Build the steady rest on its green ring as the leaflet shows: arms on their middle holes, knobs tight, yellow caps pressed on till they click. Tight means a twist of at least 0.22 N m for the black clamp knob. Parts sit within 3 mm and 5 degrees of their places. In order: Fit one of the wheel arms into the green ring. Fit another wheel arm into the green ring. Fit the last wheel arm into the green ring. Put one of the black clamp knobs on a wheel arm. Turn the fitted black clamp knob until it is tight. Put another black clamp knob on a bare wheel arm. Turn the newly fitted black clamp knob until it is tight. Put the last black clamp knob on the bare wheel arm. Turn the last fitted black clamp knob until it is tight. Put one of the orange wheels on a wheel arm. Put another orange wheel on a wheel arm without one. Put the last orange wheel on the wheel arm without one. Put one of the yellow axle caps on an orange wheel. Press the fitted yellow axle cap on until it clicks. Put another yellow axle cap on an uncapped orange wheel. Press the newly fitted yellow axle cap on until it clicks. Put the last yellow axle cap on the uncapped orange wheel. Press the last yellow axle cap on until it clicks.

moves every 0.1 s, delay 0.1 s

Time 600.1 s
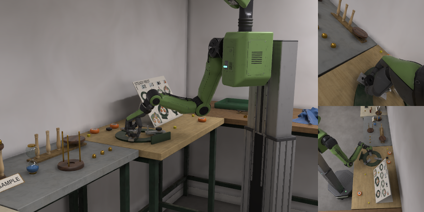C511 R468627716500600500403500524016t515526624i515569625m506544571r490540562e556594744

Ri502487497m500500497r500500497
hold
Rm500500497r500501497
hold
Rm500500497r500501498
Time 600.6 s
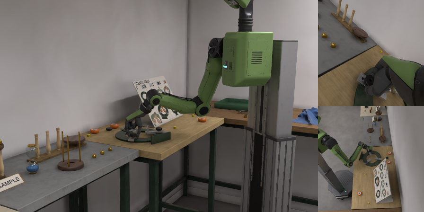C511 R468627716500600500403500524016t515525624i515569625m507544566r490541558e556594744

hold
hold
Rm500501498r500501499
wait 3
Rt501508498i501493498m500500501r500500501
Rt500496500i500504500m500500503r500499502
Rt498495500i502505500r500499503
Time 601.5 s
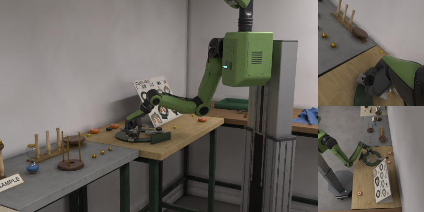C511 R468627716500600500403500524017t515525624i515569625m507545563r490542556e556594744

Rt492497500i508503500m500499503
Rt485503500i514497500r500500502
Rt482508500i516492500m500500502r500500502
Rt488510500i512491500m500500502
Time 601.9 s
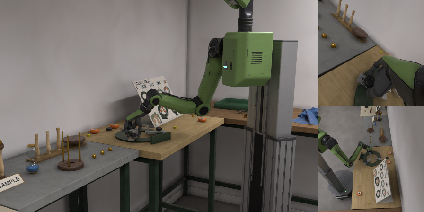C511 R468627716500600500403500524020t504523625i526571625m507544566r490541559e556594744

Rt498511500i503490499
Rt509514499i495487497r500500501
Rt512515499i491485496m500500501
Rt513509500i492488497
